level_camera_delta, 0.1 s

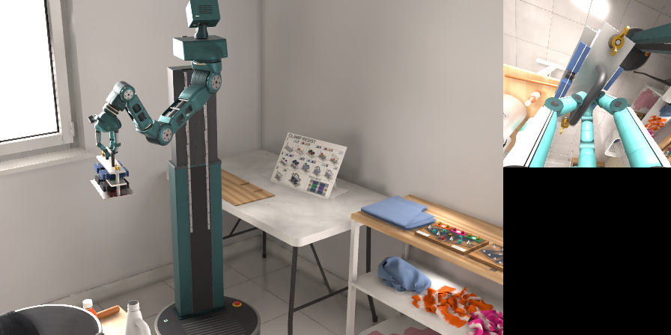R -541 748 2397, 1 100 1, 90 -1 43, 0, tips 0 -8 153, 5 3 152, -6 3 151. Base. Camera 1288, 0 32 95, 100 0 0

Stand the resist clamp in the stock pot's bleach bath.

R501489503499500501528t500526483i473484477m526486478 B563499484
